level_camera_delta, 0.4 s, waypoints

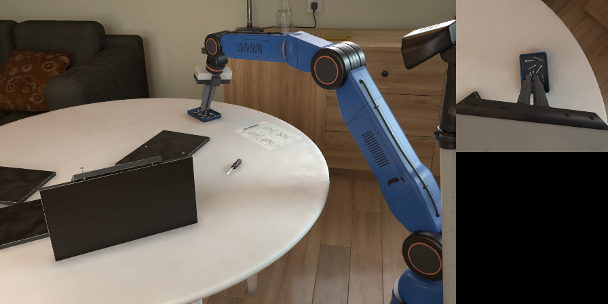R -114 667 1828, -26 93 27, 91 14 38, 7. Camera 1457, -2 43 90, 100 4 0

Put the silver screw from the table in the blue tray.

R499505499500500500499
